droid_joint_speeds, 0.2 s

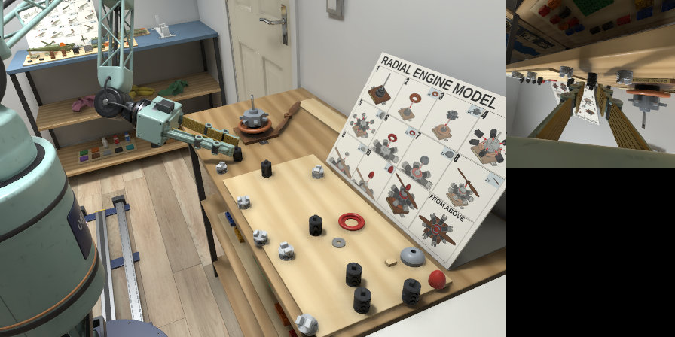R joints -55 69 142 82 -73 -147, 525 156 848, 76 -56 -32, 60 80 0, 33. Torso joints 166. Camera 292 -753 1353, 26 80 -53, 93 -36 -9

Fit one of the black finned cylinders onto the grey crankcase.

[0.09, 0.07, -0.04, -0.08, -0.05, 0.02, 0.81, 0.000]
